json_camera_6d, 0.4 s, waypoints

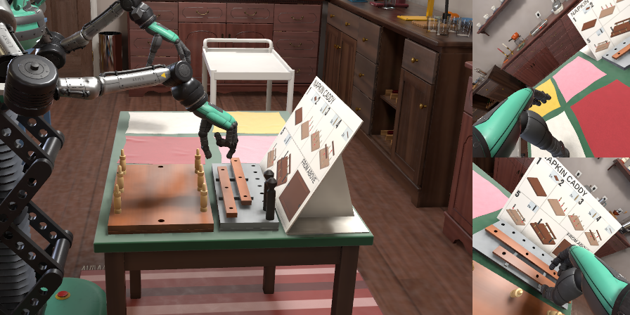R -42 -10 1523, -4 94 34, 99 0 12, 20, tips 15 23 124, 15 72 125, 6 44 74, -9 40 66, -21 39 60. L -212 -282 1957, -2 94 34, -99 2 -12, 96, tips 15 12 123, 21 -106 124, 4 -106 125, -13 -107 122, -28 -104 102. Base. Camera 1406, 3 -94 -34
{"right": {"position": [-0.042, -0.010, 1.523], "rotation": [-0.117, -0.339, 0.933, 0.992, -0.002, 0.123], "gripper": 0.020, "thumb": [0.015, 0.023, 0.124], "index": [0.015, 0.072, 0.125], "middle": [0.006, 0.044, 0.074], "ring": [-0.009, 0.040, 0.066], "little": [-0.021, 0.039, 0.060]}, "left": {"position": [-0.212, -0.282, 1.957], "rotation": [0.118, 0.341, -0.933, -0.993, 0.017, -0.119], "gripper": 0.096, "thumb": [0.015, 0.012, 0.123], "index": [0.021, -0.106, 0.124], "middle": [0.004, -0.106, 0.125], "ring": [-0.013, -0.107, 0.122], "little": [-0.028, -0.104, 0.102]}, "base": [0.000, 0.000, 0.000]}

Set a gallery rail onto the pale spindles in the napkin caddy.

{"right": {"position": [-0.021, -0.007, 1.522], "rotation": [-0.115, -0.337, 0.934, 0.993, -0.007, 0.120], "gripper": 0.020, "thumb": [0.016, 0.023, 0.124], "index": [0.015, 0.072, 0.125], "middle": [0.006, 0.044, 0.074], "ring": [-0.009, 0.040, 0.066], "little": [-0.021, 0.039, 0.060]}, "left": {"position": [-0.212, -0.282, 1.957], "rotation": [0.118, 0.339, -0.933, -0.993, 0.017, -0.119], "gripper": 0.096, "thumb": [0.015, 0.012, 0.123], "index": [0.021, -0.106, 0.124], "middle": [0.004, -0.106, 0.125], "ring": [-0.013, -0.107, 0.122], "little": [-0.028, -0.104, 0.102]}, "base": [0.000, 0.000, 0.000]}
